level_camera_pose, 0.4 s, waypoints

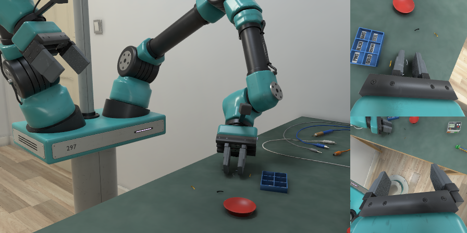R -217 57 670, 68 73 -11, -21 5 -98, 94. L 136 288 720, -22 60 -77, -96 -1 27, 22. Camera 311, 0 23 97, 100 0 0
R446514418568573489479505402094 L534572430478560423404499527022

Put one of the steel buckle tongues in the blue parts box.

hold
